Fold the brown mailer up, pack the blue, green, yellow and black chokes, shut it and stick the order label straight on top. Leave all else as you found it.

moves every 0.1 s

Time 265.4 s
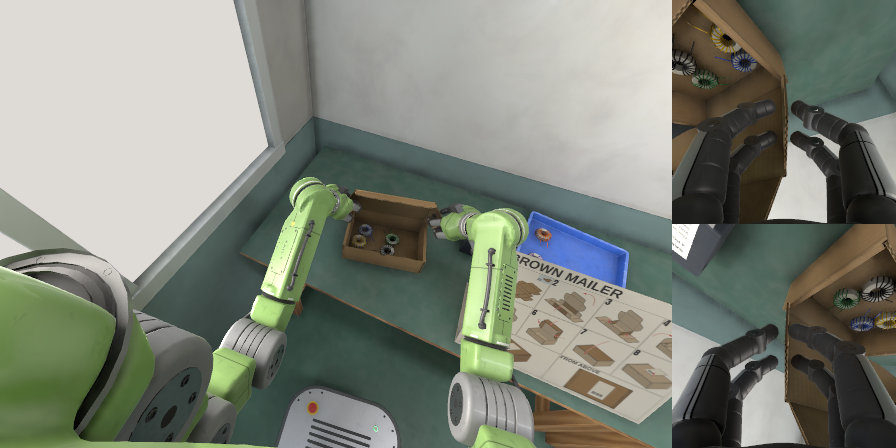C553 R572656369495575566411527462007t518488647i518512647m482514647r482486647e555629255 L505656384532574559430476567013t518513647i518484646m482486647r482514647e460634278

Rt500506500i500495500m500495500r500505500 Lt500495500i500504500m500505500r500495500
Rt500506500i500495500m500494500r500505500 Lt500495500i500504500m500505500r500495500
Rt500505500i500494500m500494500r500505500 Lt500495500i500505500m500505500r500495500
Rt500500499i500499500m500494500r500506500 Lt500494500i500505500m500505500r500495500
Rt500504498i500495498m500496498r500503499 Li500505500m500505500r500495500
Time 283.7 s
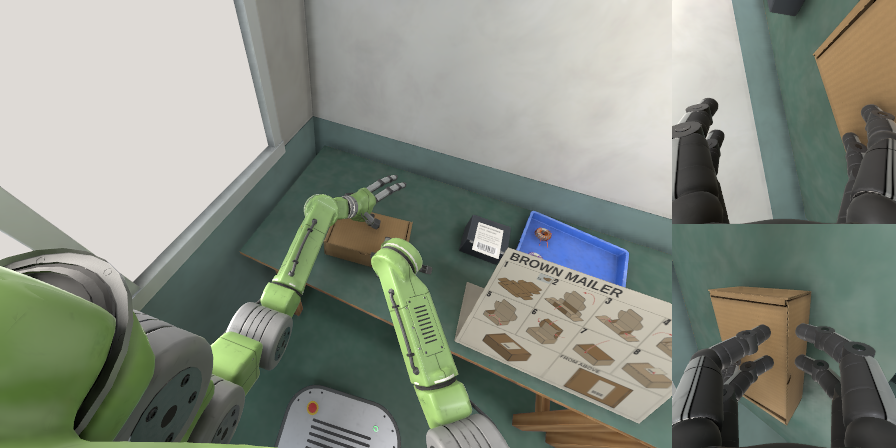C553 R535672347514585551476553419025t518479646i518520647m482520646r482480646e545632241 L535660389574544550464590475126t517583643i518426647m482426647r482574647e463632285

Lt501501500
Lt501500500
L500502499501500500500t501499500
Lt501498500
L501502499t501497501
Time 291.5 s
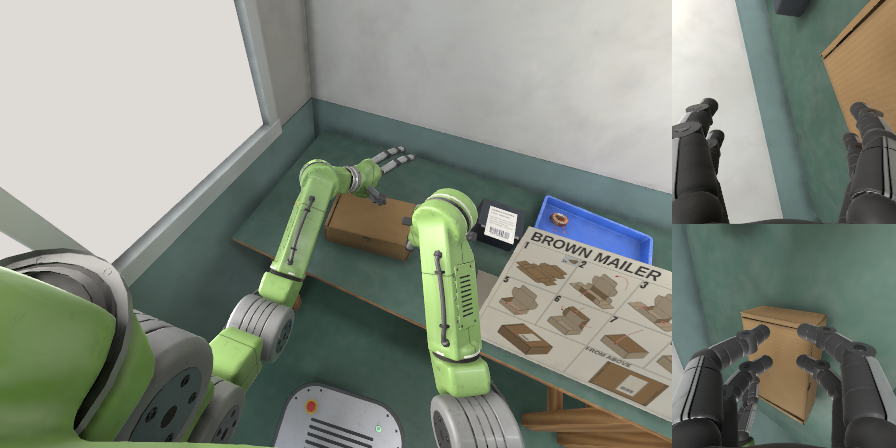C553 R549640349515585551476553419026t518479646i518521647m482521647r482479647e546624250 L535634388574544550462590477126t518574647i518426647m482426647r482574646e464629287

B501514499
B501528497
B502541496
B502551496
B502556496
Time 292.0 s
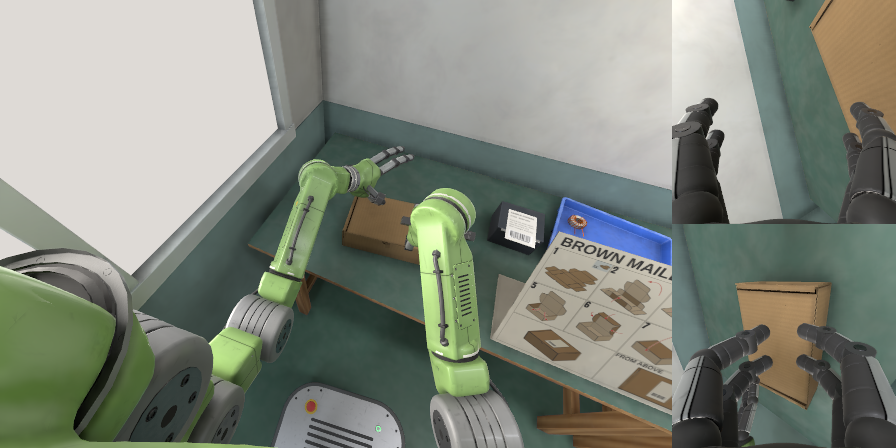C553 R548640349515585551476553419026t518479646i518521647m482521647r482479647e548624249 L534634388574545550462589477126t518574647i518426647m482426647r482574646e466629286

B502555495
B502549496
B502540497
B501528498
B501513498
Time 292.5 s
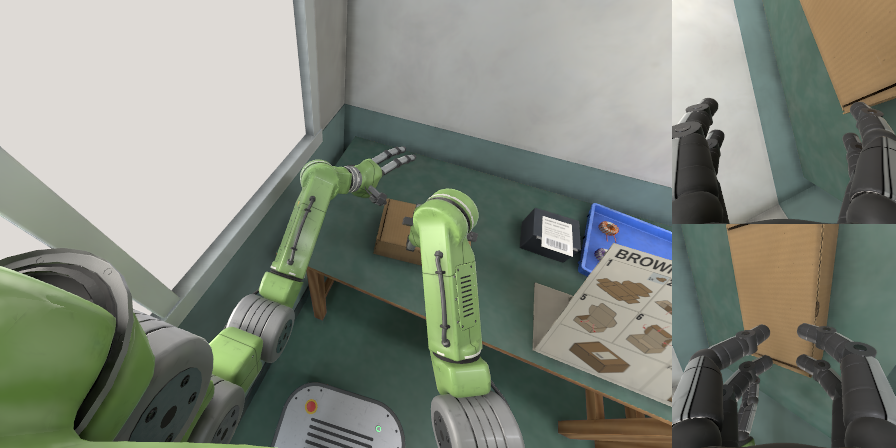C554 R550640348515585551476553419026t518479646i518521647m482521647r482479647e549624249 L536634388574544550462590477126t518574647i518426647m482426647r482574646e466629286

R503500498 L503499498
hold
hold
hold
hold
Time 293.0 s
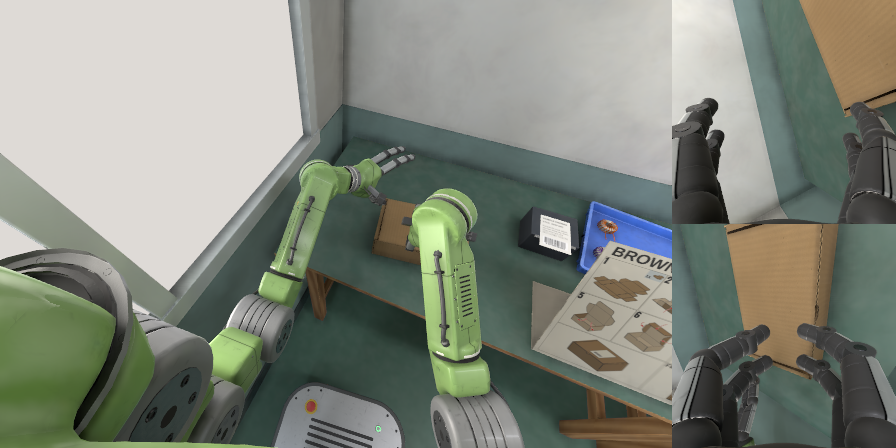C553 R549640349515585551476553419026t518479646i518521647m482521647r482479647e546624250 L535634388574545550462589477126t518574647i518426647m482426647r482574646e463629287

hold
hold
hold
hold
R510499499505511505500 L501498498504508506500t500495500i500504500m500504500r500495500
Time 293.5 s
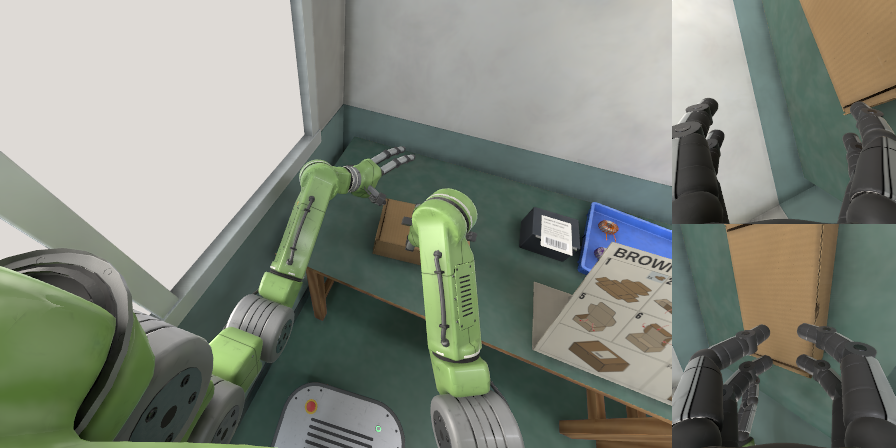C553 R549640349515585551474553419026t518479646i518521647m482521647r482479647e546624250 L535634388574545550461589478126t518574647i518426647m482426647r482574646e464629287

R519500499509522511500 L501497497508516511500t500490500i500510500m500510500r500489500
R523500499511527513500 L502495497510520514500t500488500i500511500m500511500r500488500
R524500500512527513500 L502496496510521514500t500490500i500510500m500511500r500489500
R524500500512527513500 L503495496510521514500t500493500i500510500m500510500r500489500
R523500500511527513500 L503496496510520514500t500495500i500510500m500511500r500488500
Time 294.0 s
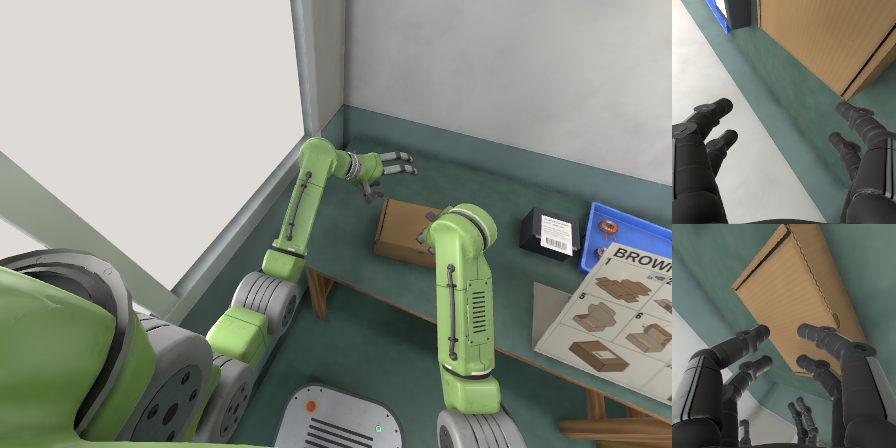C553 R562640349522578559429555455026t518479646i518521647m482521647r482479647e548627244 L536633386576556531438577513100t518558647i518443647m482443647r482556647e466624296

R523500500511527513500 L503496496511520514500t500495500i500510500m500510500r500489500
R523500500512527513500 L502497496510521513500t500494500i500510500m500510500r500488500
R523500500513526514500 L502497496510521513500t500493500i500510500m500511500r500488500
R522501501513526514500 L503498496510521512500t500492500i500511500m500511500r500488500
R523501501513526514500 L503499496511521511500t500492500i500511500m500511500r500488500
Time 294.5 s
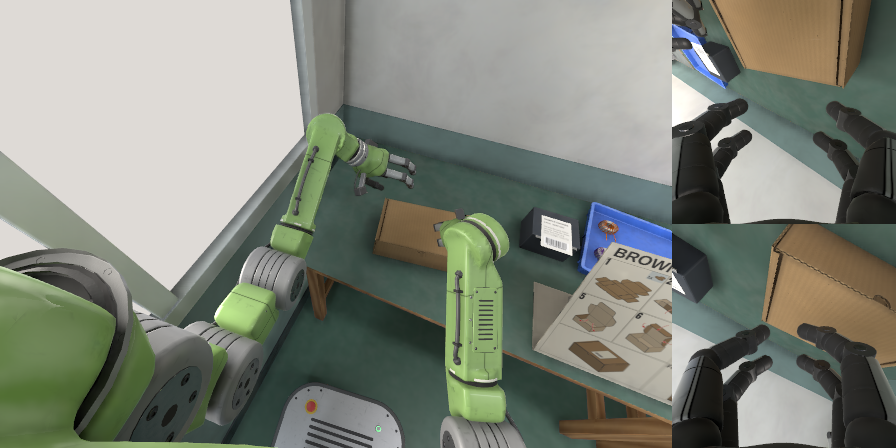C553 R574641350533571562407537506026t518479646i518521647m482521647r482479647e549628242 L538632384571569515434556551074t518548647i518458647m482459647r482539647e470616305

R522501501513525515500 L503499496511522511500t500491500i500511500m500512500r500488500
R522501501513524515500 L502500496511522510500t500491500i500512500m500512500r500488500
R522501502514524515500 L502501496510522509500t500491500i500512500m500512500r500488500
R522500502515524515500 L503501496510523508500t500489500i500513500m500513500r500487500
R521500502516523516500 L503502496510523508500t500488500i500513500m500513500r500488500
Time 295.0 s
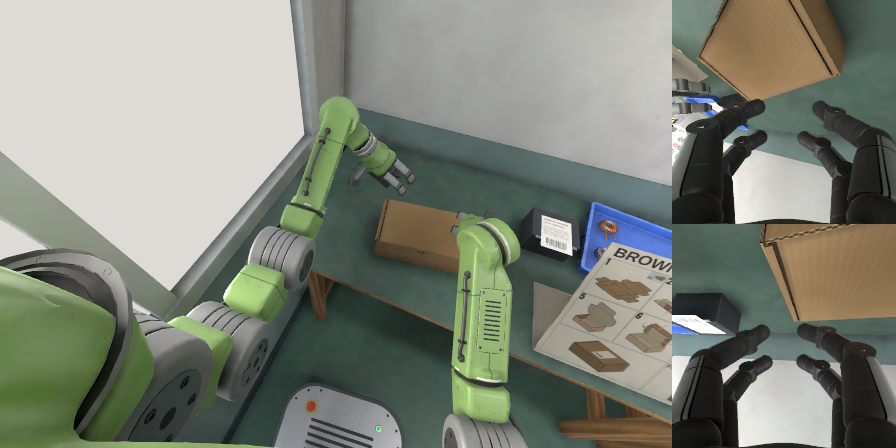C553 R587641352541566563415503552026t518479646i518521647m482521647r482479647e550629242 L539633382562579502456533583042t518533647i518475647m482476647r482521647e474610312

R521500502516522516500 L503503495510523507500t500488500i500512500m500508500r500494500
R520499501517522516500 L502504495510523507500t500487499i500507499m500507499r500495499
R520499501517522516500 L502503496510524506500t500487499i500505499
R519499501518521516500 L503503496510524505500t500492497i500514495m500515495r500486495
R519499500518521516500 L503504496509524505500t500499500i500501500m500502500r500499500
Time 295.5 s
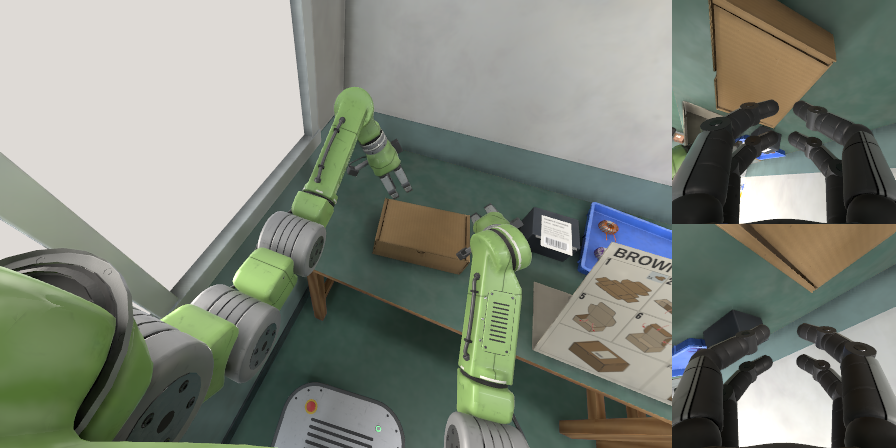C553 R598641353548559565446461575026t518479646i518521647m482521647r482479647e551631242 L540636380551585492494513599010t518516645i518490645m482490645r482510645e478605316

R519499497518521516500 L502504495509524506500t500499500i500502500m500502500r500499500
R519500494519521516500 L502504495510524506500t500489496i500513494m500513494r500488494
R519501492519520516500 L503504495509522505500t500500501i500497501m500497501r500503501
R518502489518520516500 L501502497506514503500t500500501i500499500m500499500r500501500
R519501487518521516500 Lt500504503i500490504m500492503r500508503
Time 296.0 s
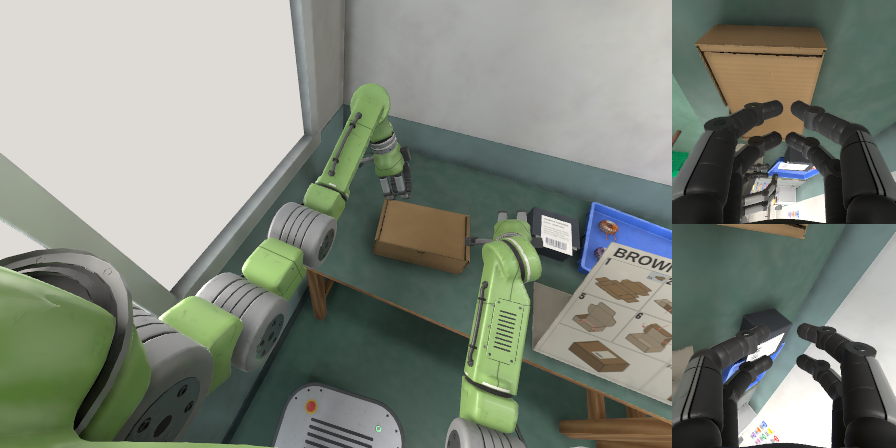C553 R608642349555553564492427568026t518479646i518521647m482521647r482479647e551632239 L541638378540591488528500596008t518514646i518490645m482490645r482510645e483602318

R518501486519521516500 L499499499
R519503485518521516500
R522505483518520516500
R526507482516519515500
R530510483511513510500
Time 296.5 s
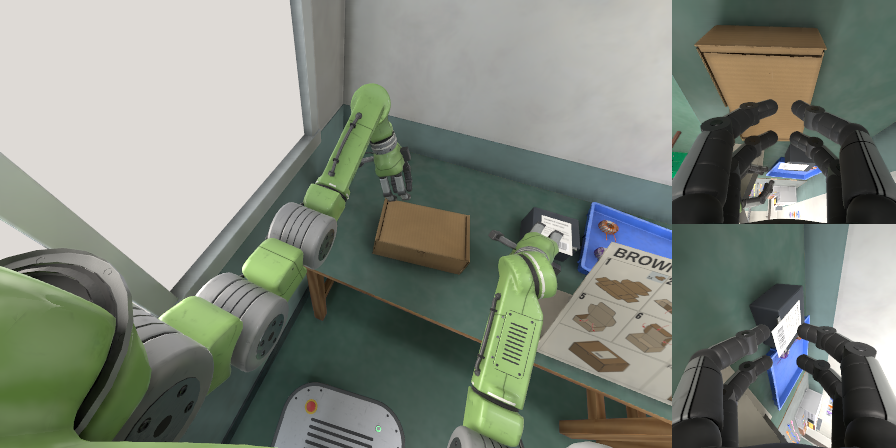C553 R621645341563551559535414537026t518479646i518521647m482521647r482479647e551634236 L541638378541591488528500596013t518514647i518486647m482486647r482514646e483602318

R532514486505506504500
R528519493
R523522500
R517523506
R512521508
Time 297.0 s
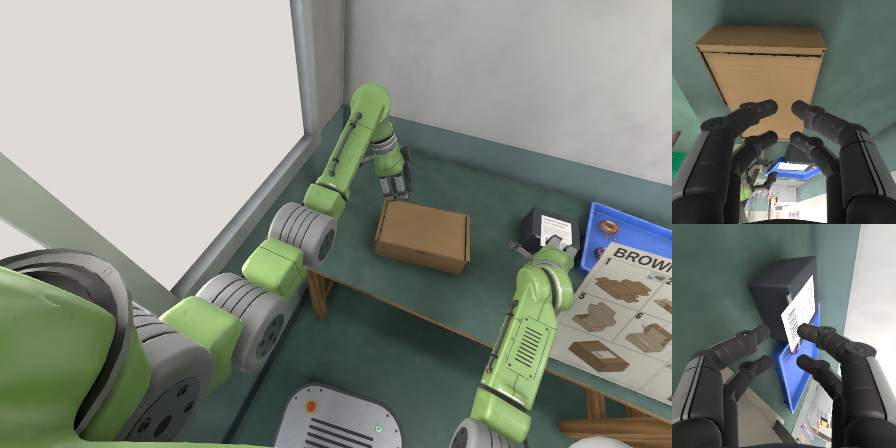C553 R634656340563551559537414534026t518479646i518521647m482521647r482479647e553635238 L541638378541591489527500596013t518514647i518486647m482486647r482514646e483602318

R506513506
hold
hold
hold
R499499499
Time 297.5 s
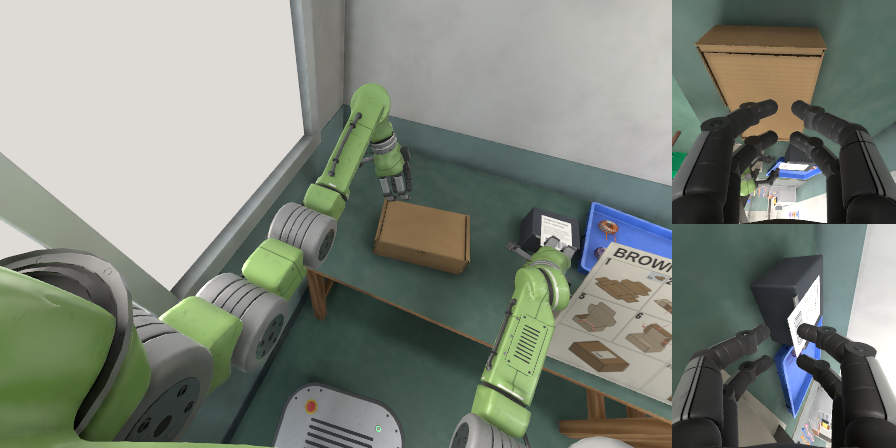C553 R635658341563550559537414534026t518479646i518521647m482521647r482479647e554636240 L541638378541591489527500596013t518514647i518486647m482486647r482514646e483602318

hold
R499499500
hold
L498499499
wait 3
R503501504
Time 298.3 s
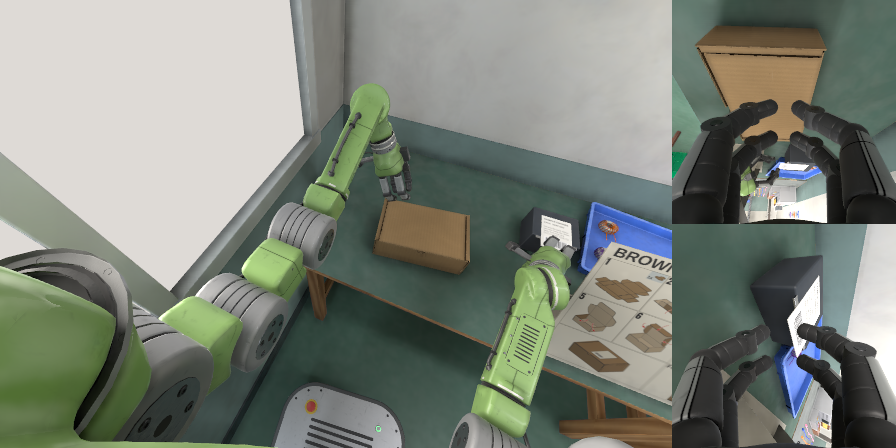C553 R635658342563550559537414534026t518479646i518521647m482521647r482479647e554636240 L541638378541591489527500596013t518514647i518486647m482486647r482514646e483602318

R507503508t500502500i500497500m500497500r500503500
R508503510t500501500i500497499m500497499r500503499
R508502509t500505498i500491497m500491497r500508497
R508500508t500501500i500499500m500499500r500501500
R507500507t500502499i500496499m500496499r500504499
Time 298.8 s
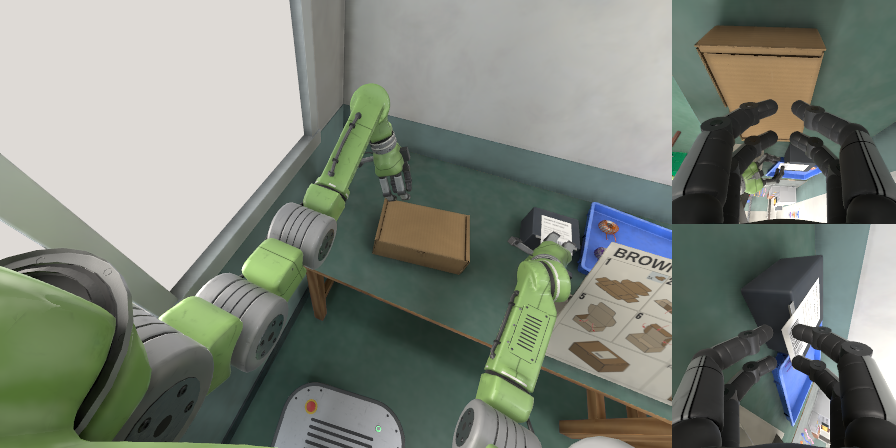C554 R639660346564551558537414535018t518482645i518516645m482516645r482484645e557635245 L541638378541591488527500596013t518514647i518486647m482486647r482514646e483602318

R507499507t500499502i500502502m500502502r500498502
R507499506t500500501i500499500m500499500r500501500
R504499503t500504499i500494498m500494498r500505498
Rt500501500i500499500m500499500r500501500
Ri500502501m500503501r500498501
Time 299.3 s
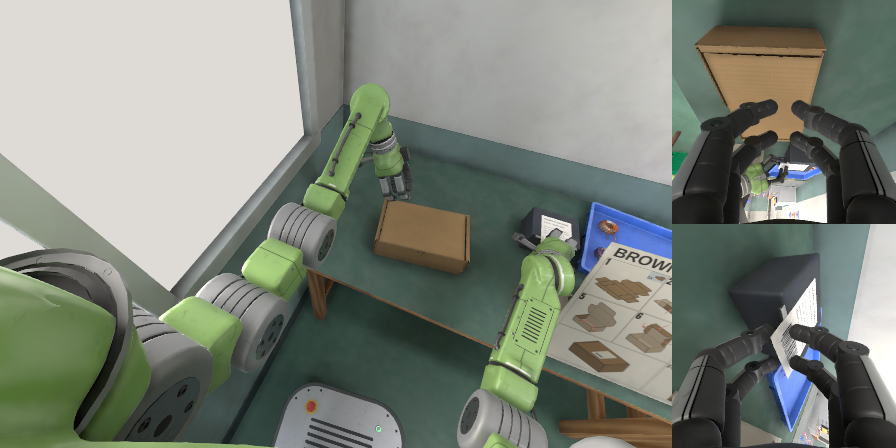C554 R642660349563551558537414534012t518484646i518513645m482513645r482487645e560635248 L541638378541591488527500596013t518514647i518486647m482486647r482514646e483602318

Rt500500501i500501502m500501502r500499502
Rt500504500i500497501m500497501r500503501
Rt500505500
Rt500505500i500495500m500495500r500505500
Rt500505500i500494500m500495500r500505500
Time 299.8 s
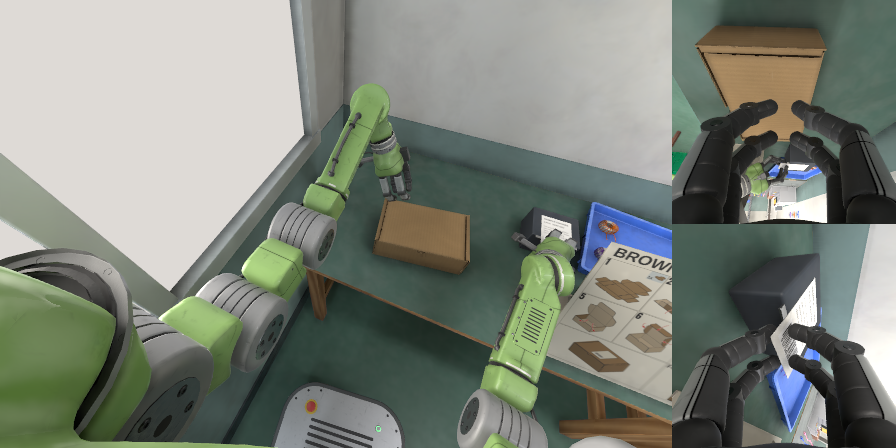C553 R642660349563550559537414534008t518488646i518512647m482512647r482488647e560635248 L541638378541591488527500596013t518514647i518486647m482486647r482514646e483602318

Rt500505500m500495500r500505500
Rt500505500i500494500m500494500r500505500
Rt500502500i500500499m500498499r500505499
Rt500503499i500493497m500494497r500505498
Rt500506497i500488494m500489494r500510495
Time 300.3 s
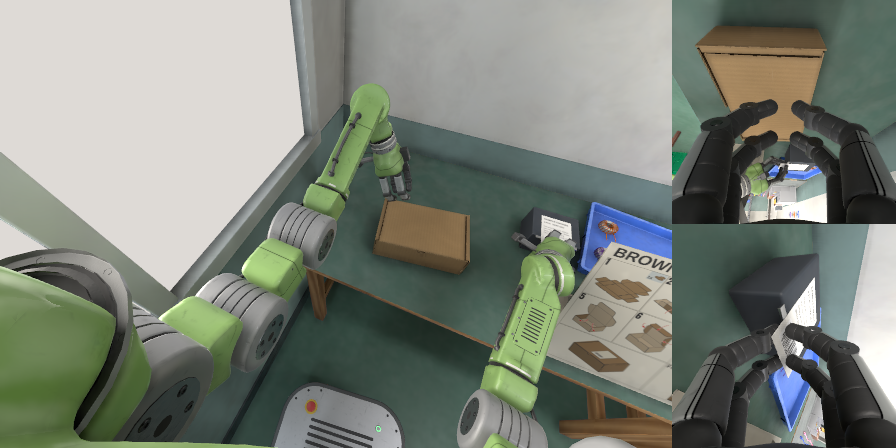C553 R642660349564550559537414534001t518492647i518509647m482509647r482492647e560635248 L541638378541591489527500596013t518514647i518486647m482486647r482514646e483602318

Rt500508495i500484492m500485492r500513493
Rt500508496i500485493m500485493
hold
Rt500507497m500487494r500511495
hold
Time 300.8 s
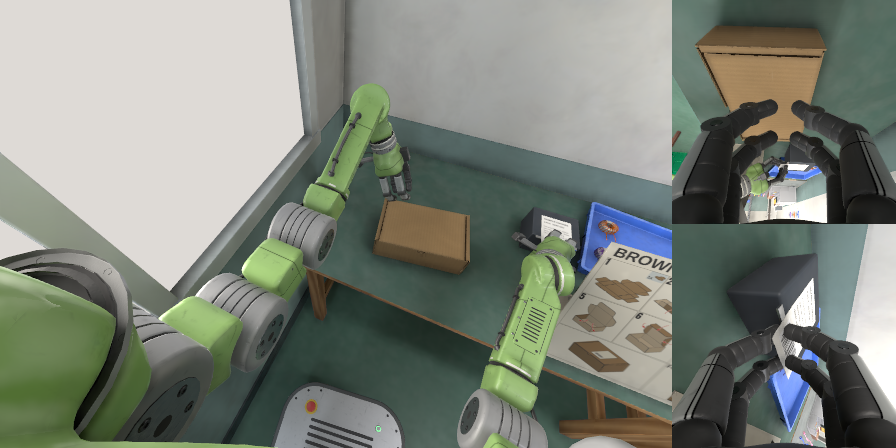C553 R642659349564550559537413534000t518493646i518507646m482508646r482494646e560635248 L541638378541591488527500596013t518514647i518486647m482486647r482514646e483602318

R498500499i500487494m500486494
R496496497
R494490494
R490482491
R488473490
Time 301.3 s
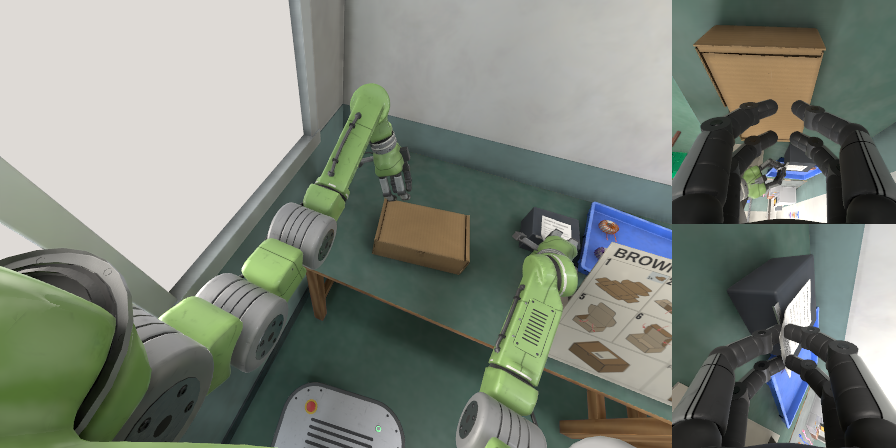C554 R640656347563550559537414534000t518495645i518506646m482507646r482495645e558634246 L541638378540591488527500596013t518514647i518486647m482486647r482514646e482602318

R487470492
R485471494
R477477498500499500500
R467484502
R460491505500498500500i500487494m500486493r500508497
